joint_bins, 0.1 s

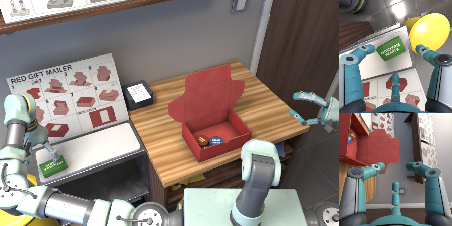R joints 95 83 -91 111 -14 43 118, 478 -256 277, 43 90 0, 48 -23 85, 56, tips 0 -36 146, 31 18 146, -32 19 146. L joints 106 83 -91 77 -140 132 70, 379 636 106, 0 0 -100, -58 82 0, 98, tips 0 57 147, 50 -29 147, -49 -28 146. Torso joints 287. Base. Camera -313 160 981, 72 2 -69, 1 -100 -1

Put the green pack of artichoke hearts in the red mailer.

128 128 128 128 128 128 128 99 128 128 128 128 128 128 128 128 128 120 129 128 130 136 115 136 158 128 128 128 131 126 129 128 128 128 128 128 128 128
